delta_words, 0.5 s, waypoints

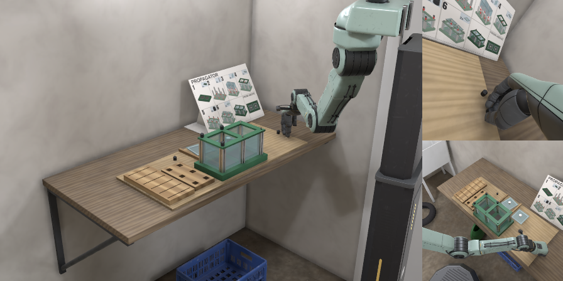R 375 1019 2347, 0 100 1, -9 -1 100, 9, tips 19 42 149, 31 68 150, 9 71 150, -13 49 79. Base. Camera 1913, 0 41 91, 100 0 0

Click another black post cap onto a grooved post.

R right 0 close 9t501511497i499498499m499494499r500500494 B500500500
